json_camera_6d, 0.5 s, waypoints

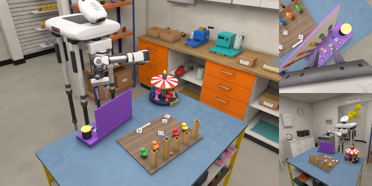R -238 24 1397, 13 98 16, -95 17 -27, 43. Base. Camera 1846, 0 -86 -52
{"arm": {"position": [-0.238, 0.024, 1.397], "rotation": [0.294, 0.115, -0.949, -0.947, 0.167, -0.273], "gripper": 0.043}, "base": [0.000, 0.000, 0.000]}

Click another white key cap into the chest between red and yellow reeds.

{"arm": {"position": [-0.113, 0.008, 1.363], "rotation": [-0.353, 0.251, -0.901, -0.931, -0.192, 0.311], "gripper": 0.048}, "base": [0.000, 0.000, 0.000]}
